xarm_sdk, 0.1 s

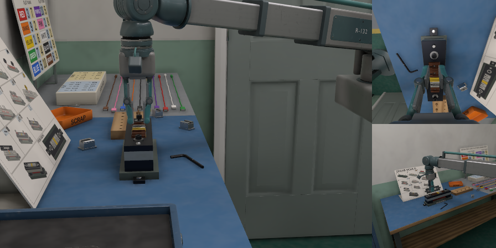R 758 355 969, 0 0 -100, 100 1 0, 20. Base. Camera 743 1370 1217, -8 -96 -25, -100 8 0
arm.set_servo_cartesian([758.0, 354.7, 968.9, 180.0, 0.2, 90.8])
arm.set_gripper_position(175)
base.move(0.0, 0.0, 0.0)

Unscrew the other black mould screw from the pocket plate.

arm.set_servo_cartesian([757.9, 371.3, 965.4, 180.0, 0.2, 57.3])
base.move(-0.2, 0.1, 0.0)
